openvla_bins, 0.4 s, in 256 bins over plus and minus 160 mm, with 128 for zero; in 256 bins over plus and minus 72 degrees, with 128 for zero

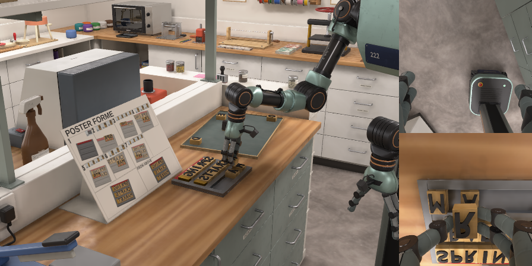R 111 89 1700, -8 91 40, -44 33 -84, 25, tips 0 -21 146, 12 21 146, -12 21 147. L 447 220 1252, 0 93 36, -53 -30 79, 126, tips 0 75 145, 12 -74 147, -12 -74 147. Base. Camera 760, 0 -93 -36

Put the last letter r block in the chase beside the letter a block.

113 142 92 129 131 131 21 128 128 128 128 128 128 128 128 128 128 128 128 128 128 128 255 128 128 128 128 128 128 128 128 128 128 128 128
